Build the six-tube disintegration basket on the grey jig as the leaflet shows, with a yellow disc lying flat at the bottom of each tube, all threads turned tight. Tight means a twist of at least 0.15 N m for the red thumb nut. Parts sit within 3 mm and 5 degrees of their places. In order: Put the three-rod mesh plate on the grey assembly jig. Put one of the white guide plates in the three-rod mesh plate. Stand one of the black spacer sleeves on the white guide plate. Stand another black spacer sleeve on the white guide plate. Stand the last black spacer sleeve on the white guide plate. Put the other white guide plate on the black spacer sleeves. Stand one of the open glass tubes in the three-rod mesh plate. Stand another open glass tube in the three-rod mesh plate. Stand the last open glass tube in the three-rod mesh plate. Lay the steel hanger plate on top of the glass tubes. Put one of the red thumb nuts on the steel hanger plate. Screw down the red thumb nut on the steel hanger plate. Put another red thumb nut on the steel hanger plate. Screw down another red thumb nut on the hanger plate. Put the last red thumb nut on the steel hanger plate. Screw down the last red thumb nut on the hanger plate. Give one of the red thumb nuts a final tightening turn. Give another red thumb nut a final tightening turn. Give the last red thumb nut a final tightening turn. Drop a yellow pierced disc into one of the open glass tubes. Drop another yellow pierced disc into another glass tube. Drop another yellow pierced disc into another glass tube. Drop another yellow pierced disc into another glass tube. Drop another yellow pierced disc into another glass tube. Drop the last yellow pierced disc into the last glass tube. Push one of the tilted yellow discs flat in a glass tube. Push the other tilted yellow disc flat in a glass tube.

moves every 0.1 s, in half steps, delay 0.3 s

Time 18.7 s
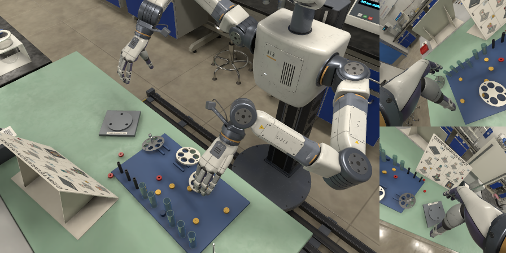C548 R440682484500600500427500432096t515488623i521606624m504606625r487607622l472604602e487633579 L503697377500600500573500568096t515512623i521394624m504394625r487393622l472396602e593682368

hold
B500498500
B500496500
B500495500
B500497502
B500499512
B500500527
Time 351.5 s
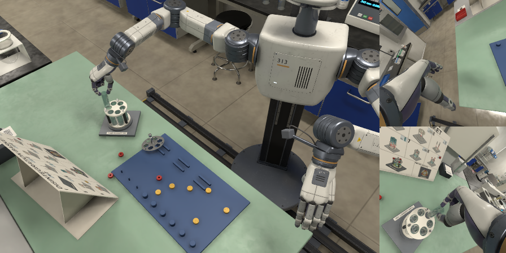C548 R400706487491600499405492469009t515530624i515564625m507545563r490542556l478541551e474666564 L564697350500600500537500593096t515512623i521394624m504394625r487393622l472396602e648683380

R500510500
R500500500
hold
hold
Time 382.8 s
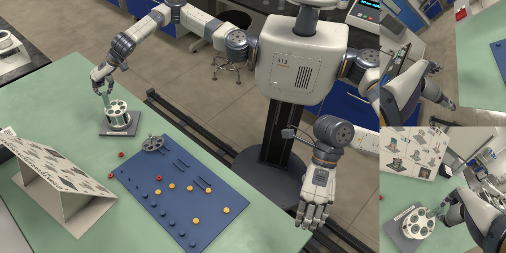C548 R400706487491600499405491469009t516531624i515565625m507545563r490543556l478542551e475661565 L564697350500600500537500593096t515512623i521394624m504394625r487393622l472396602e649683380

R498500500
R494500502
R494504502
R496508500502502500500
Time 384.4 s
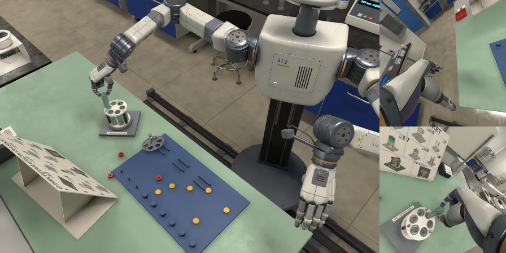C548 R399708487490600499405491470009t514530624i516564625m507545563r490543556l478542551e474661564 L564697350500600500537500593096t515512623i521394624m504394625r487393622l472396602e649683380

R500490500
R500490500
hold
hold
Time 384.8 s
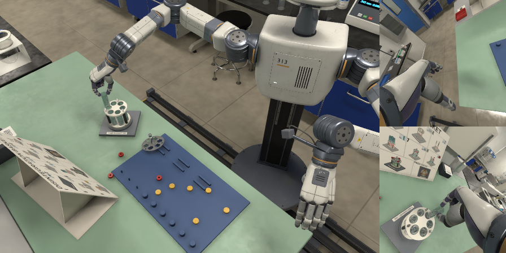C548 R399707488490600499405491470009t514530624i516564625m507545563r490543556l478542551e474661564 L564697350500600500537500593096t515512623i521394624m504394625r487393622l472396602e649683380

hold
R500474500
R502452498
R508444488
R517460471
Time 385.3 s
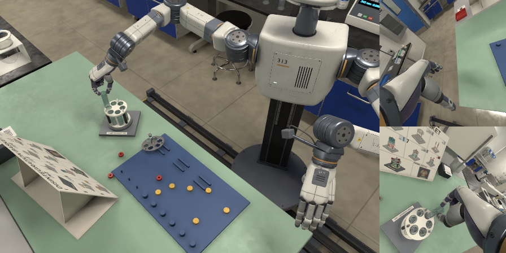C548 R399706488490600499405491470009t514530624i516564625m507545563r490543556l478542551e474661564 L564697350500600500537500593096t515512623i521394624m504394625r487393622l472396602e649683380

R534488439t502511497
R551516410
R562538392
R566550388
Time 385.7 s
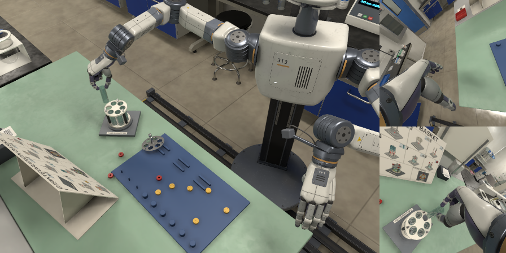C548 R401697484490600499405491470009t515530624i516564625m507545563r490543556l478542551e472661562 L564697350500600500537500593096t515512623i521394624m504394625r487393622l472396602e648683380

R566556386
R566562386
R564566388
R564570392
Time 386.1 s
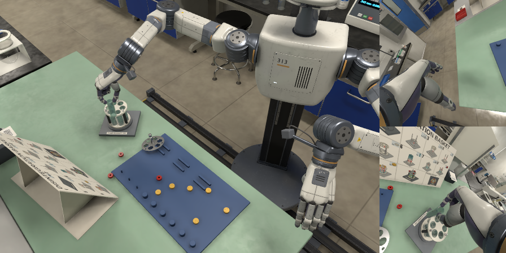C548 R411703466490600499405491470009t515530624i516564625m507545563r490543556l478542551e466663554 L564697350500600500537500593096t515512623i521394624m504394625r487393622l472396602e648683380

R559572404
R549572418
R532564447
R515552473
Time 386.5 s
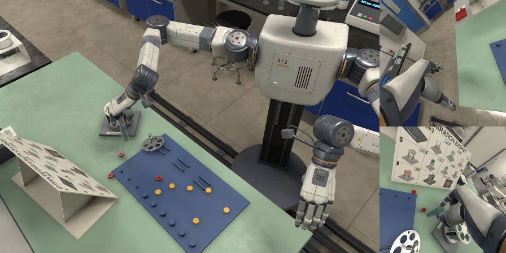C548 R424715444490600499405491470009t515530624i516564625m507545563r490543556l478542551e456671536 L564697350500600500537500593096t515512623i521394624m504394625r487393622l472396602e648683380

R504530494
R502512500498498500500
hold
hold
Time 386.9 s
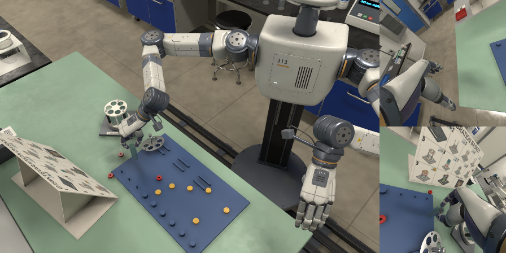C548 R431728433490600500405491470009t515530624i516564625m507545563r490543556l478542551e453679524 L564697350500600500537500593096t515512623i521394624m504394625r487393622l472396602e648683380

hold
R498502500
R498504500
hold
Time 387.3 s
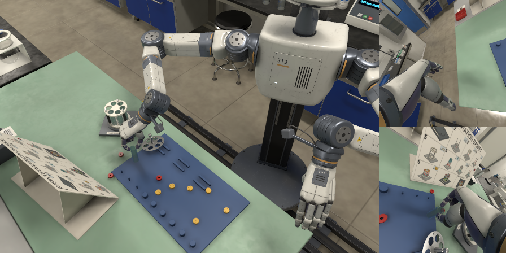C548 R431729433490600499405490470009t515530624i516564625m507545563r490543556l478542551e453679524 L564697350500600500537500593096t515512623i521394624m504394625r487393622l472396602e648683380

R500504500500500498500
R500506498
R500506498
R500506500
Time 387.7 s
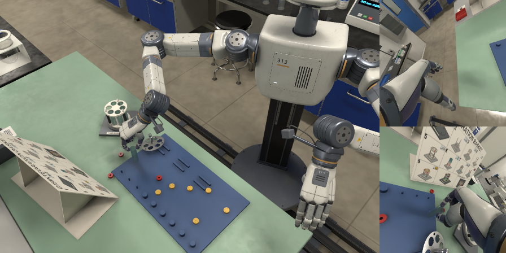C548 R431730433490600499405491470009t515530624i516564625m507545563r490543556l478542551e453679524 L564697350500600500537500593096t515512623i521394624m504394625r487393622l472396602e649683380

R500506500
R500506500500500498500
R500506498
R500504500498500498500
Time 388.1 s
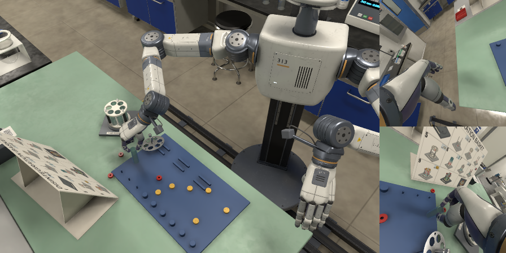C548 R431731432491600499405491470009t515530624i516564625m507545563r490543556l478542551e453679524 L564697350500600500537500593096t515512623i521394624m504394625r487393622l472396602e649683380

R500500500500500500500
hold
hold
hold
